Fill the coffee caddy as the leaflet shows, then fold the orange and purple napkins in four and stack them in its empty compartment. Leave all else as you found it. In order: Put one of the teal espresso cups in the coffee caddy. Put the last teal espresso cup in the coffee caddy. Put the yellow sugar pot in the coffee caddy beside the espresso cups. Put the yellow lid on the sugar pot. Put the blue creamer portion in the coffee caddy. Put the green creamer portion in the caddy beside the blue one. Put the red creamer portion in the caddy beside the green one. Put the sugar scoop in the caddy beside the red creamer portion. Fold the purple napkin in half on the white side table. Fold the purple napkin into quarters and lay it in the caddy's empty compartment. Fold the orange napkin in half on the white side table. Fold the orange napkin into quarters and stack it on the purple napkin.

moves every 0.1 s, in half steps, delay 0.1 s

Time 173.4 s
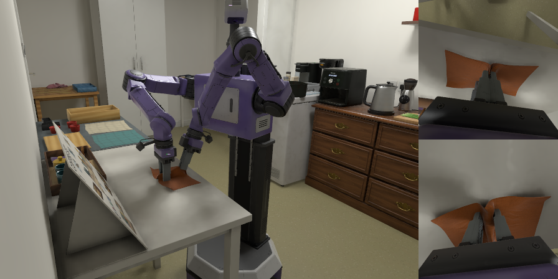C518 R457624512500600500452500588026e416539579 L473617521467592480552500415003e529499500

R500502500500500500490
R500502500500500500491
R500502500500500500492
R498500500500500500495
R498484502e497496507
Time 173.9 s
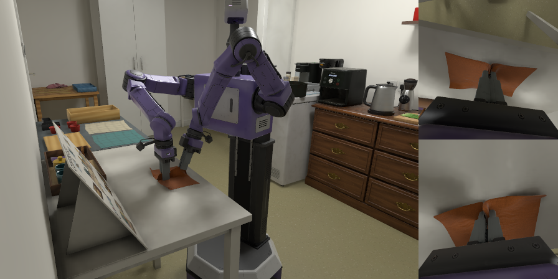C518 R457624512500600500452500588008e416539579 L473618521467592480552500415003e529499500

R498466502e497488509
R500466500
hold
hold
hold
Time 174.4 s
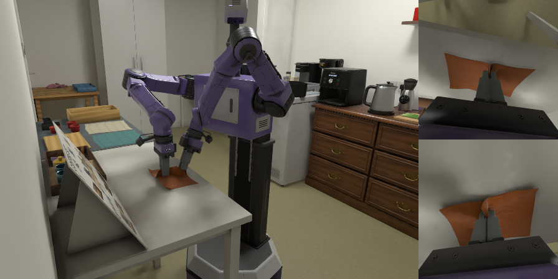C518 R457619512500600500452500588006e416537580 L473617521467592480552500415003e529499500

hold
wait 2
R496478503500502500500 L498478500500508500500e519494491
R492454503500504500500 L494454501500514500500e538484485
R485420507500510500500 L488422502500520500500e563474479
R480402514500518500500 L484404503500522500500e576474472
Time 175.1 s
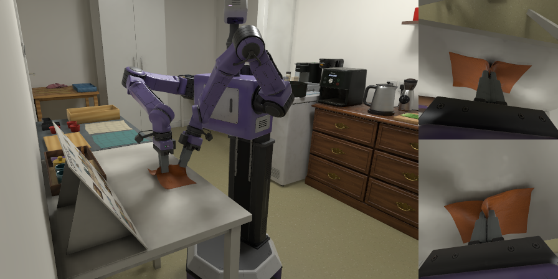C518 R456615513500600500453500588006e416535581 L473613521466592481548500412003e531498499

R467394520500528500500 L474396503500530500500e579486464
R456400526500538500500 L464402504500538500500e567504454
R445418532502544500500 L452418505500544500500e543520448
R437436536502548500500 L446438504500548500500
R434454538502550500500 L440454505500550500500
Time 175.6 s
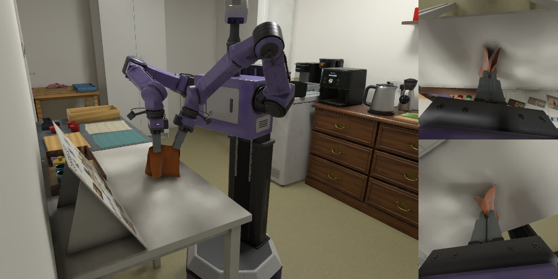C518 R449596517500600499474501597006e415524591 L466594522463592490526500404003e545496491

R432464539502552500500 L436464505500552500500
R434468540502552500500 L434468506500552500500
R436470538500552500500e492488558 L434470506500552502500
R436470538500550500500 L434470506500552502500
R438472540500550502500 L432470506500552502500e464558472
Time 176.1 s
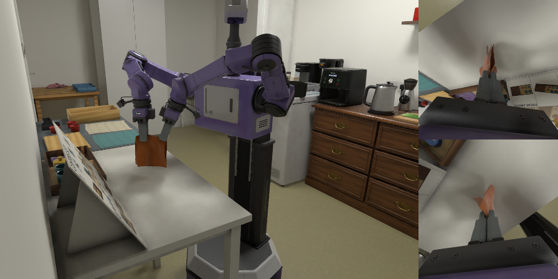C518 R435588525500600500510500600006e413519604 L453587523462592504491500400003e543505483

R438470540502550502500 L430470506500552500500e458558479
R440470539502550500500 L432472506500550500500e453556486
R447472534502546500500 L436474507500546502500
R456478528500540500500 L446478506500540502500
R471486519500526500500 L465486506500526502500
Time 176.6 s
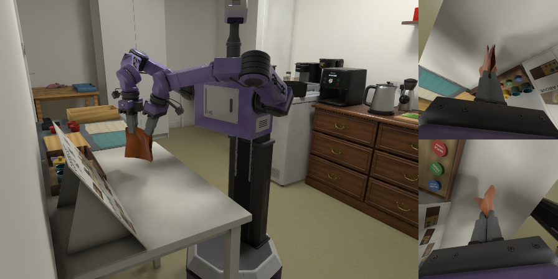C518 R423582533500600500543500590006e413517615 L440581525465592517457500410003e534516479

R486492511500514500500
hold
L500498500500502500500
hold
L500500500
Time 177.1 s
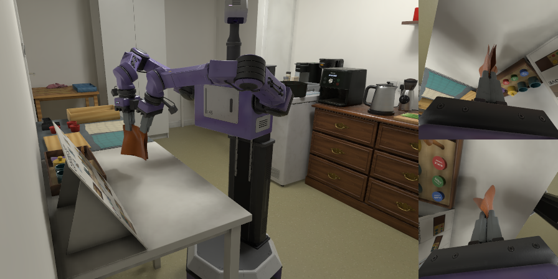C518 R420581535500600500551500586006e413516618 L436580525466592520450500414003e530519479

hold
hold
hold
hold
hold
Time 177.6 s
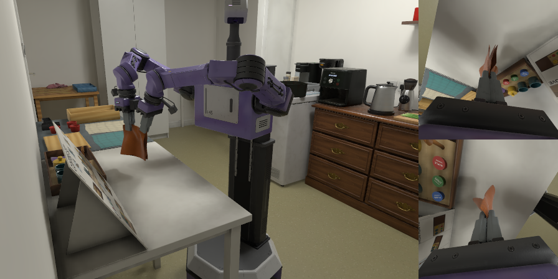C518 R420581535500600500551500586006e413516618 L436580525467592520449500414003e530519479

hold
hold
hold
hold
hold
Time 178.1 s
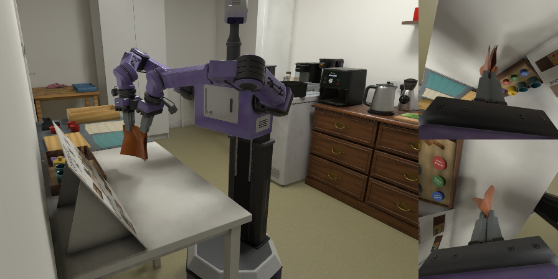C518 R420581535500600500551500586006e413516618 L436580525467592520450500414003e530519479

hold
hold
hold
hold
B501500498
B506500489
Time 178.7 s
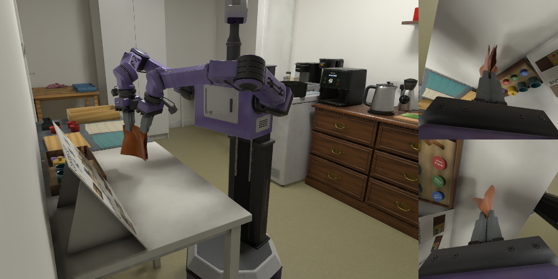C518 R420581535500600500551500586006e413516618 L436580525467592520450500414003e530519479

B514500474
R496502499 B522499457
L494504499 B529498443
R492502503 B534498433
R497500505500502500500 L496500503 B538497427
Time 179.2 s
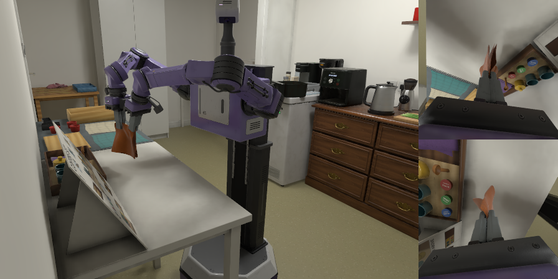C518 R407581542500600500561500579006e411516624 L422580531469592524439500421003e513519474

L498500502500502500500 B540497422
B540497423
B538497427
B535497434
L502498502 B530497444
